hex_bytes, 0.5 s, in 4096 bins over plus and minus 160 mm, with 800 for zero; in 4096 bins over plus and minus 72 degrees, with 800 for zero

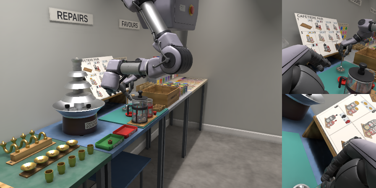R -98 373 1609, -12 99 3, -96 -11 -25, 0, tips 15 39 123, 21 50 125, 5 55 125, -12 43 56, -28 40 51. L -84 271 1163, 48 68 55, 56 25 -79, 96, tips 15 10 124, 26 -103 125, 5 -104 125, -16 -104 121, -39 -101 104. Base. Camera 513, 0 23 97, 100 -1 0

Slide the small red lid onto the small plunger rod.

800800800800800800C2A7FF77F80D8128BB8058008797FF8007EA86C8087ED84A800800800800800800000800800800800800800800800800800800800800800800800800800
